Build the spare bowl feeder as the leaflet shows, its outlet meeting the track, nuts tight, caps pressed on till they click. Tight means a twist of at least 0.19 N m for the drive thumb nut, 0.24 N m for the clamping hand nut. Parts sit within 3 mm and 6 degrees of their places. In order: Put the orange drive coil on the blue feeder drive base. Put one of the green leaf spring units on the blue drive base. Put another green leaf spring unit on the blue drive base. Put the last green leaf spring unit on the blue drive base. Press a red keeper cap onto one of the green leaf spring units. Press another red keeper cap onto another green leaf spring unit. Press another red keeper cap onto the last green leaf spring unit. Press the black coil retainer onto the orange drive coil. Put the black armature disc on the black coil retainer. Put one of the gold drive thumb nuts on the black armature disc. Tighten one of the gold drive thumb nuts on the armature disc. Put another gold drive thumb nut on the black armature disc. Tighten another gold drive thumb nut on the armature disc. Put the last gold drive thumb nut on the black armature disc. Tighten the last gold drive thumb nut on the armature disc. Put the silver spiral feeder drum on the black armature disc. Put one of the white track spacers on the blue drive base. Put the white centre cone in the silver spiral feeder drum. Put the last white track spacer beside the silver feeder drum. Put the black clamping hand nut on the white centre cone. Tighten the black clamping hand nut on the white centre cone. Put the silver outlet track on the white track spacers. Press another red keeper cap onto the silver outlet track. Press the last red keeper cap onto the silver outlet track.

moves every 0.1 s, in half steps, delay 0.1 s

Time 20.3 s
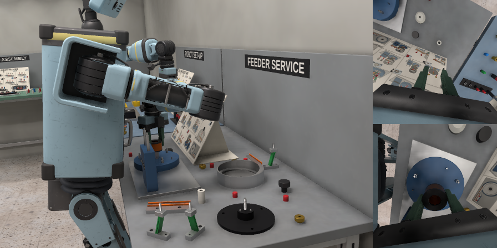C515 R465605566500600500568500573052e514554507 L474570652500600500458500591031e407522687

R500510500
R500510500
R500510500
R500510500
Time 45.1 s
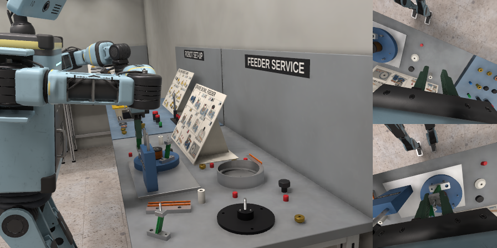C515 R451591560500600500474500596023e470537485 L427570630500600500458500591031e359521666

R501510497499498498500
R499512498
R498512501
R500512500
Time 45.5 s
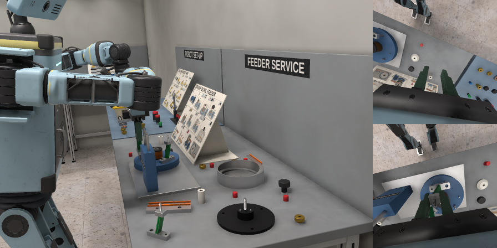C515 R451593559501600500473500596023e470538485 L427570630500600500458500591031e359521666

R499510498
R499510498
R500510500
R500512500
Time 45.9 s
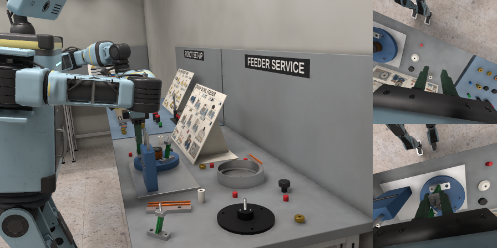C515 R451596559500600500473500596023e470540485 L427570630500600500458500591031e359521666

R500512500
R500510500
R500510500
R500512500
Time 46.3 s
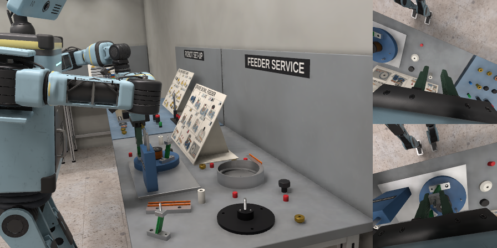C515 R451598559501600500473500596023e470541485 L427570630500600500458500591031e359521666

R500512500
R500510500
R500508500
hold
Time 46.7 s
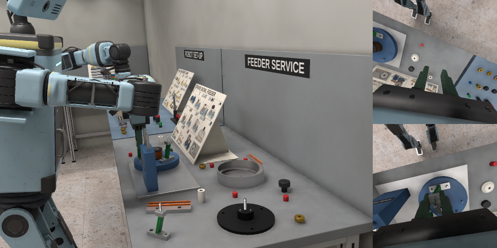C515 R451601559500600500473500596023e470542485 L427570630500600500458500591031e359521666

hold
R500500500498500501512
hold
R500498500500500500500
hold
